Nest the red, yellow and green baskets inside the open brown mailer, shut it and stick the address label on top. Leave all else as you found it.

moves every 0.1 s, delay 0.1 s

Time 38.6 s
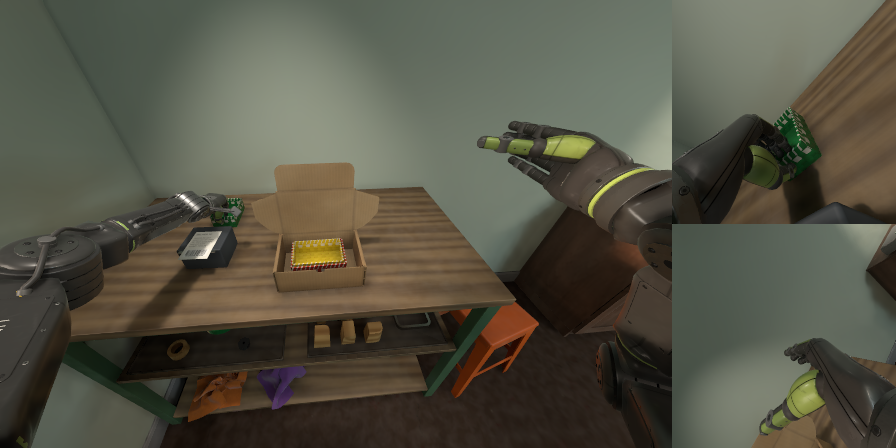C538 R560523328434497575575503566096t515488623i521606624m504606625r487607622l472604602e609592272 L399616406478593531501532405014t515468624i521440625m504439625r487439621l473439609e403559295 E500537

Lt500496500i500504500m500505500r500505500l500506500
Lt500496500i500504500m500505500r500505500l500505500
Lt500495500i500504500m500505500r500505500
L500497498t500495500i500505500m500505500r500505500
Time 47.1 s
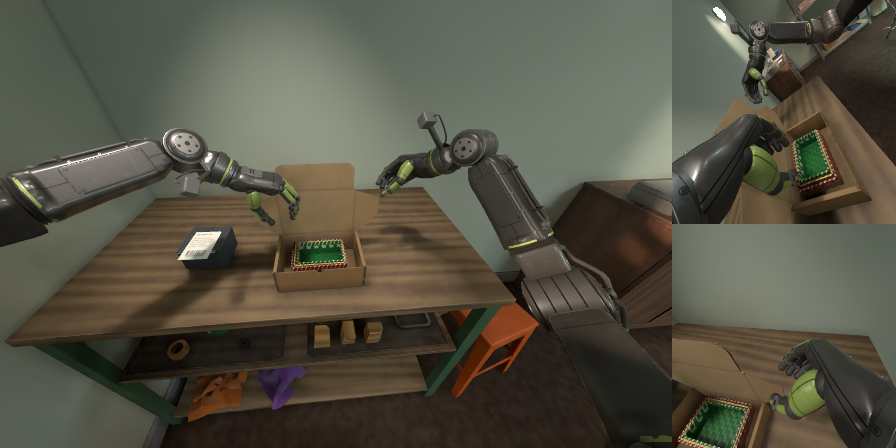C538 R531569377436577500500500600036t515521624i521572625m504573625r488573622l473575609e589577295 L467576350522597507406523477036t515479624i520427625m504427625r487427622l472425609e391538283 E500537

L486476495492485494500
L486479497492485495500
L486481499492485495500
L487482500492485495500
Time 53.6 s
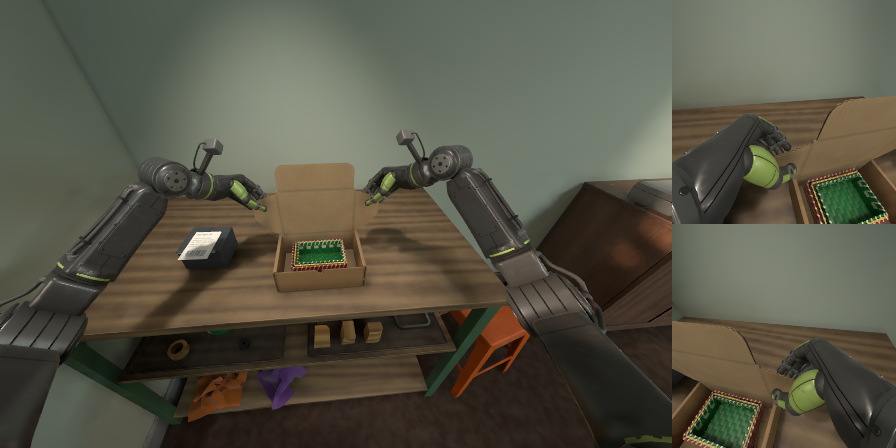C538 R522577377436577497496500600018t515529624i521563625m504561626r488561622l472563609e585581296 L451580372564576510514500401015t515468624i521437625m504440626r487440622l472437609e392580282 E500537

Rt500504500i500496500m500495500r500494500l500495500 Lt500496500i500504500m500506500r500506500l500505500
Rt500504500i500496500m500494499r500494500l500495500 Lt500496500i500505500m500506500r500506500l500505500
Rt500504500i500496500m500494499r500494500l500495500 Lt500496500i500505500m500506500r500505500l500505500
Rt500504500i500496500m500495500r500495500l500495500 Lt500496500i500505500m500505500l500505500
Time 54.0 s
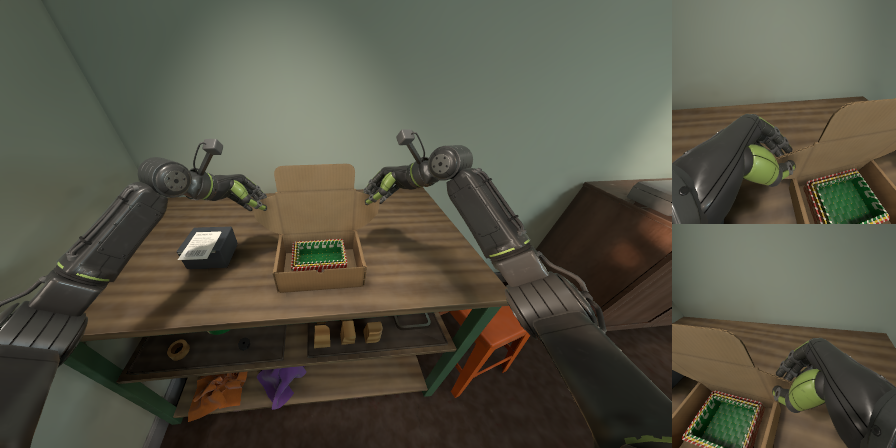C538 R522577377436577497497501600009t515533624i521559625m504555625r487555622l472558609e585581296 L451580372564576510514500401006t515465624i521442625m504446626r487446622l472442609e392580282 E500537

R500499498500501500500t500504500i500496500m500496500 L501499498500498500500t499500500i500505500r500501499l500504500
R500499496500508500500t500504500i500496500 L501499496500491500500i500505500m500501499
R501499493500516500500t500499500i500496500m500500499 L501499493500484500500t500494498i500502499m500502498r501502499l501505500
R500499491500519500500i500495500m500501500r500499499 L502499491500481500500t502484495i499504497m500504498
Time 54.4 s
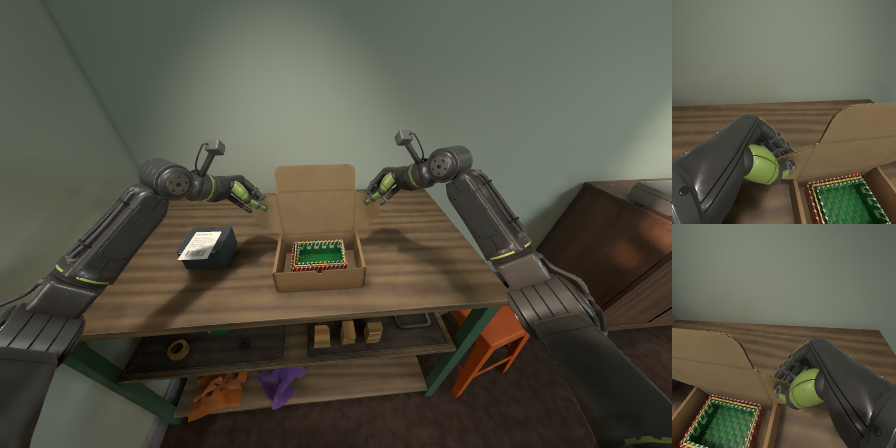C538 R522577376436577503505501600003t515536625i521554625m504552626r487553622l472553609e586581295 L451580371563576515523500403002t515465625i521447626m504448626r487447622l472447609e392580281 E500537

R499499491500520500500t501509497i500497499m500497499r500497499l500496500 L503499491499481500500t503477492i499507496m500506498r501503499
R499499491500520500500t502519494i499494497m500495498r501496498 L504499492499481500500t503476491i499508497m501507497r501505498l500501500
R498499492500519500500t503526490i499492495m501493497r501495498e497501501 L505499493499480500500m501508496r501506497
R497499492500519500500t503523491m501493496r501494497 L505500493500480500500i500508496m501509495
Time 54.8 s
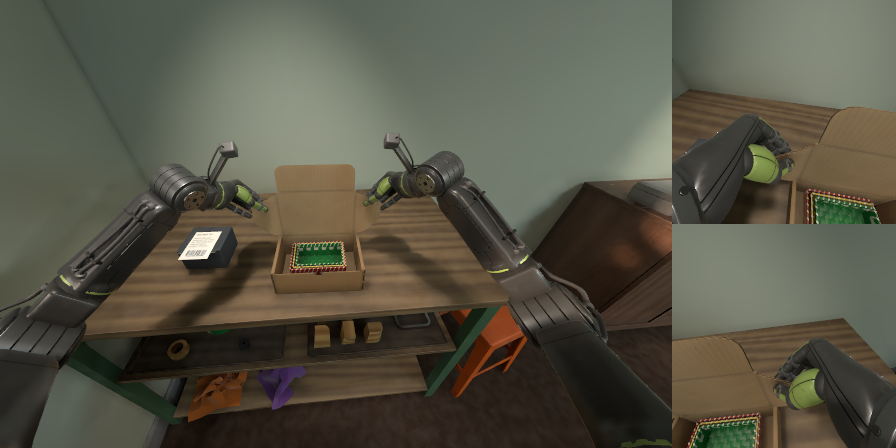C538 R522577374440577522535500594000t515537624i520550624m504552625r487553623l472550610e587585294 L452580369556576533551500414000t515462624i520449624m504448626r487446623l473451609e392581281 E500537

R497499492499520500500m501492496l501499500 L506500493500480500500
R496499492499520500500 L507500493499480500500r501505498
R495500493500520500500 L507500494499481500500
R495500493500520500500r501495498 L507501494499481500500
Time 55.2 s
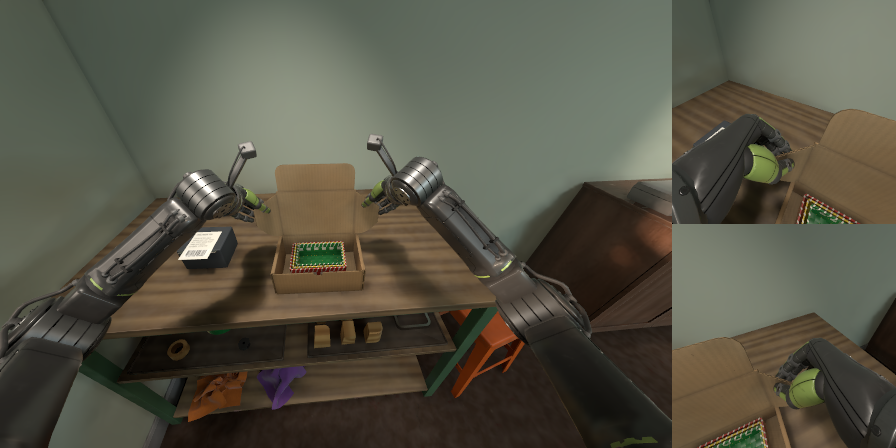C538 R521577372449577539561500579000t515538624i520551624m505551625r487553622l472549610e583585295 L453580367543576548574501433000t515462624i521449624m504448626r488447622l472451609e397582285 E500537

R494500493499519500500 L508501495499481500500e522498516
R494500494499516500500 L508501496499484500500e520497514
R495500496499512500500 L507501497499488500500
R495500496 L507501497499493500500
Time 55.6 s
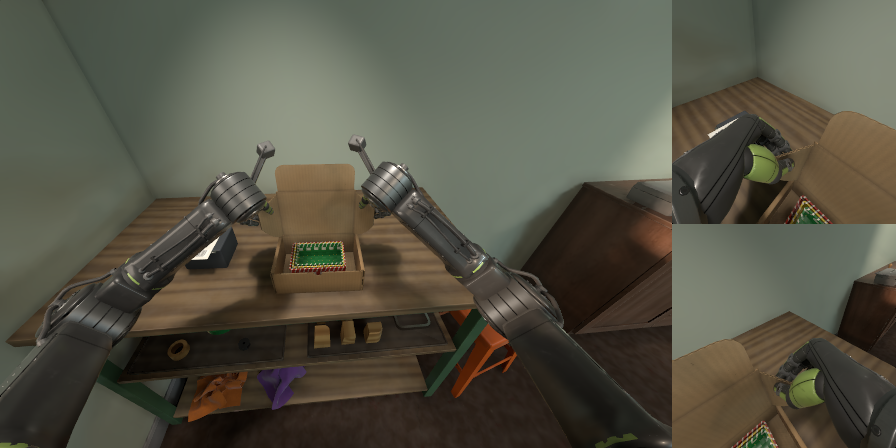C538 R519577370461577551579499561000t515538624i520551624m505552625r487552622l472549609e574584298 L455580365530576558589501454000t515462624i521449624m504448625r488447622l472451609e405582291 E500537

R495500496 L506501497
R496500497500500501500 L505501498t503479491r500503499
hold
Rt501520492i500490496m500492496r500498499l501500499
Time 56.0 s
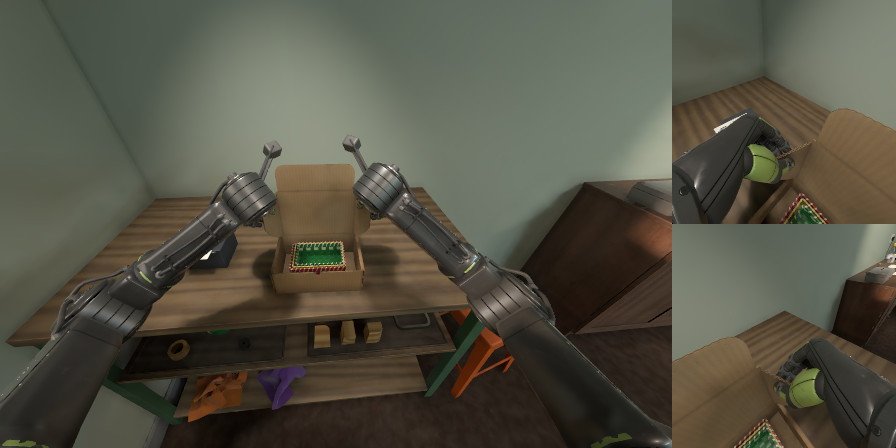C538 R518577369463576553581500558000t516539624i520552624m505551625r487550621l472549610e571584299 L457580364527576559591500458000t516461624i522448624m504449625r488449621l472451609e409582293 E500537

Li498510496
R497500499t500515494i500492497m500494497r500499500 L503501499500502499500t501484494i499508497m501506497r500501500
R487500495501495501500t500505498i499497499m500498499l499500501 L513501498501506499500t500495498i500503499m500502499
R479501491502491502500t500499500i499501500m500501500r500501500l499501501 L522502496502509498500t500501500i501499500m500499500r500499500l500499500
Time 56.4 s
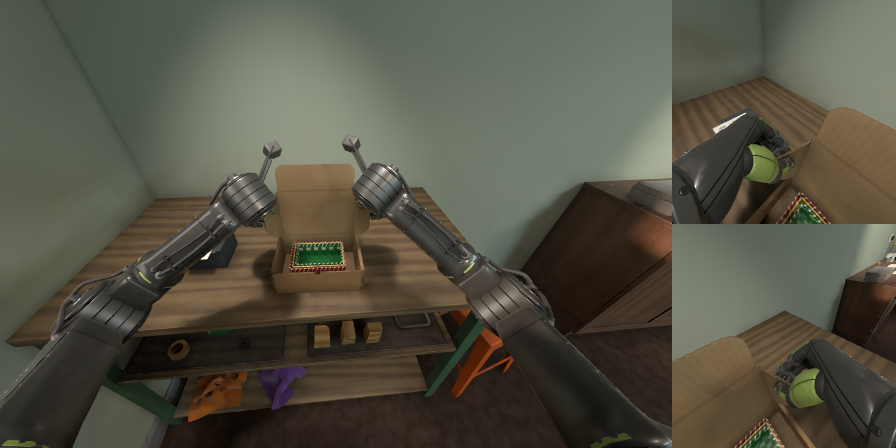C538 R517577369462576553581500558000t516539624i522553625m504551625r487550621l473549609e571584299 L457580364529576559590500456000t516461624i521447624m504449625r488449621l472451609e409582293 E500537

R482501492502492502500t500496500i499502499m500504500r500504500l500504501 L519502497501507499500t500503500i501498499m500496500r500496500l500496500
Rr500505500l500504500 L511502499500504500500t498503500i500500499m500495501r500495500
Rm501503500 Lm500496500
R496501499499498500500t498500500 Li500506498l500498500
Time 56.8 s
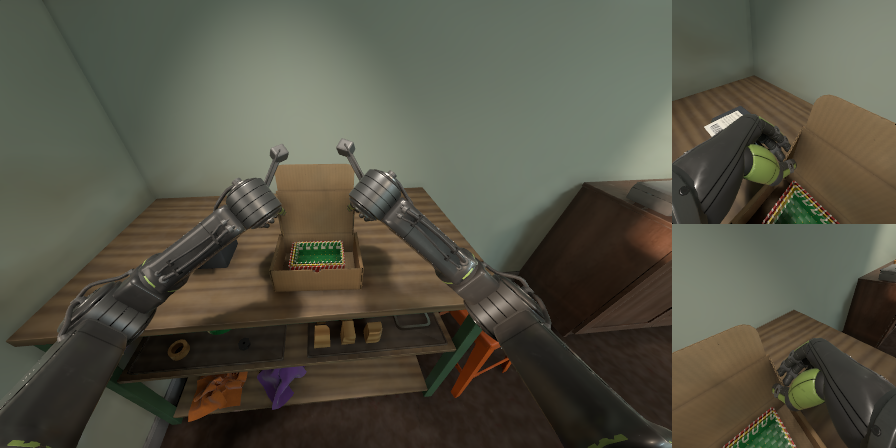C538 R512577367457574552577500564008t517535624i520562626m504554625r487554621l472553610e570586299 L462580363533574559587500451008t518465624i522438626m504445625r488446621l472447609e410584293 E500537

Ri500492498 Li500507498
R497501499i500491497 Lt498500499i500508497
Rt498500500i500493498m499501500r500502500l500501500 L504501499t497500499i499506498r500499500l500498500
R498505492501498501500t499506499i500495499m499499500r500498500l500502500e505505497 L504505492501502499500t498494499i499504499m500501500r500502500l500499500
R499510482503498503500t500511497i500493498m499498499e511513492 L505510482503502497500t499488497i499506498m500502499
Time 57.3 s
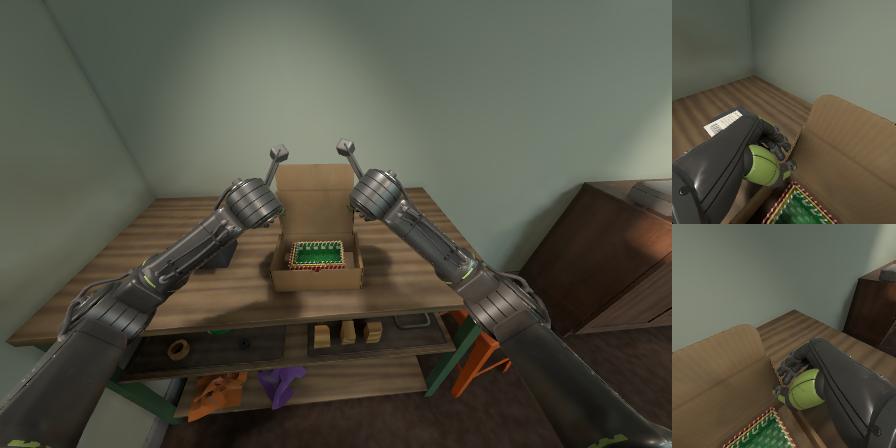C538 R512577366457574552577500564010t516534624i520562626m505555625r487555621l472553610e570586299 L462580363533574559587500451010t517466624i522438625m504444625r488444621l472446609e410584293 E500537

R501516476503498503500t500515495i500491497m500497498e514519488 L505516476504502497500t500485496i499509498m500503499
R502520475502498503500t500511496i500489496e514520485 L503520476503503498500t499489497i499511497e487514484
R502522478501496502500t500508497i500489496m500496498 L502522478502504499500t499492497i499513496m500504498e485513483
R503523481501495501500t499506498 L501524480501505499500i500512497e485513481
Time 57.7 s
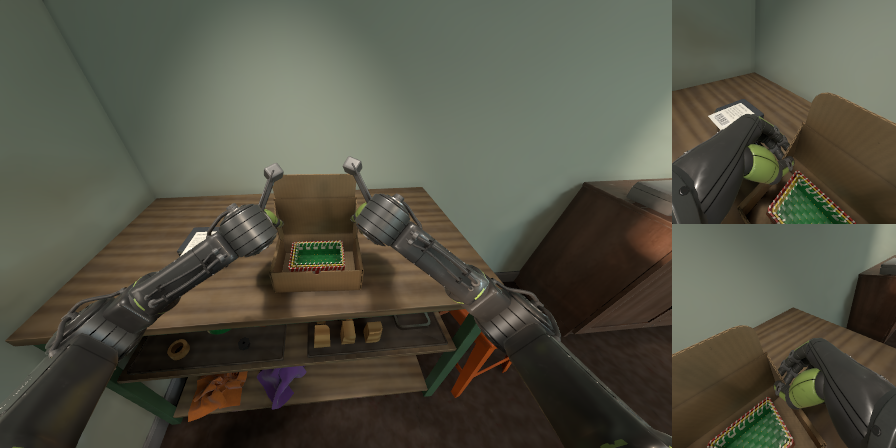C538 R513582358454569555576500565003t517540623i520562625m504555624r487553621l472555610e576593294 L463585355536569563586500450003t517459623i521437626m504444625r488446621l472445609e405589288 E500537

R504526483500493501500t499507498i500491498 L500526483499507500500
R506527486499491500500 L498527486499509500500i500509498
R507529490499490500500 L498529488499510500500
R507529492499490500500t499511496m501499500 L498529490499510500500i500509496m501502499
